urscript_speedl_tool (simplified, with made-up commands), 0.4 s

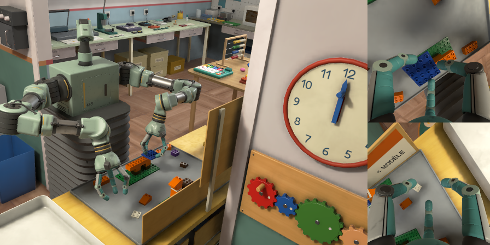R -183 790 1010, 33 88 -35, -90 40 17, 59, tips 0 -37 147, 33 19 147, -33 19 147. L -88 807 1328, -20 94 -27, -60 -34 -73, 52, tips 0 26 138, 35 -13 142, -35 -13 141. Base. Camera 1723, 4 44 90, 100 -8 0

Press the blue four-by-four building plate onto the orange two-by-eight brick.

right: speedl(in_tool([0.001, 0.000, 0.000, 0.00, 0.00, 0.00]), a=5)
right: rq_move(149)
right: set_thumb([0.000, 0.000, 0.000])
right: set_index([0.000, 0.000, 0.000])
right: set_middle([0.000, 0.000, 0.000])
left: speedl(in_tool([-0.053, 0.034, 0.031, 0.01, -0.01, 0.02]), a=5)
left: rq_move(189)
left: set_thumb([0.000, 0.000, 0.000])
left: set_index([0.000, 0.000, 0.000])
left: set_middle([0.000, 0.000, 0.000])
set_base([0.000, 0.000, 0.000])
